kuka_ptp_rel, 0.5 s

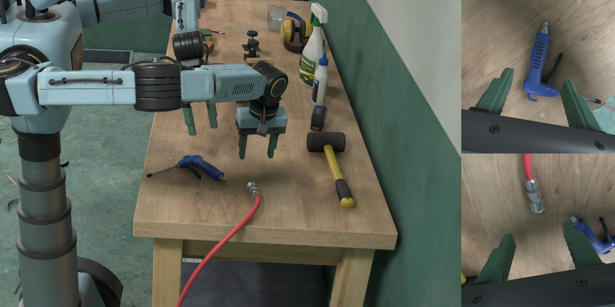R joints 104 21 -113 70 -63 73 -58, 548 -111 118, -3 16 -99, -98 -18 0, 60. L joints 98 26 -98 113 82 -67 40, 416 4 120, 23 -26 -94, -76 -65 0, 60. Torso joints 293. Camera 418 -1552 930, 4 87 -49, 100 -1 7

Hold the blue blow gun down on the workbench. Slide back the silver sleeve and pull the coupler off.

END
